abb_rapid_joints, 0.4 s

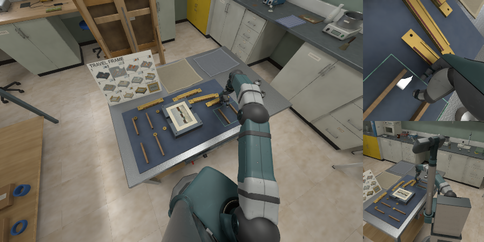R joints -35 72 41 67 -36, 590 357 42, -21 -57 -80, 27 75 -60, 16, tips 15 25 124, 16 69 125, 7 43 74. Torso joints 690. Base. Head 44 61. Camera -12 219 764, 35 34 -88, 69 -72 0
MoveAbsJ [-34.6,72.2,41.0,67.1,-35.7], vmax, fine, tool0;
g_MoveTo 15.8;
Set_thumb [14.8,25.2,124.2];
Set_index [15.5,68.6,125.4];
Set_middle [6.6,43.4,73.7];
Set_torso [690.3];
Set_base [0.0,0.0,0.0];
Set_head [43.9,61.0];

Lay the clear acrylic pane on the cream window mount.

MoveAbsJ [-34.1,69.8,46.0,64.2,-36.2], vmax, fine, tool0;
Set_thumb [15.3,25.7,124.3];
Set_index [15.5,68.3,125.3];
Set_middle [6.3,43.8,73.4];
